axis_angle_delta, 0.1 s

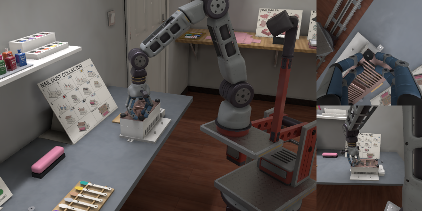R 753 -164 900, 0 0 -100, 97 -24 0, 29, tips 18 -22 147, 18 22 146, -18 22 147, -18 -22 146. Base. Camera 1489 954 1530, -55 -73 -40, -80 60 0

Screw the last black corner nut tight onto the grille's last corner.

position: 0.9 0.1 0.0; rotation: 0.00 0.00 1.00 31.0; gripper: 2.9; thumb: 0.0 0.0 0.0; index: 0.0 0.1 0.0; middle: 0.0 0.0 0.0; ring: 0.0 0.0 0.0
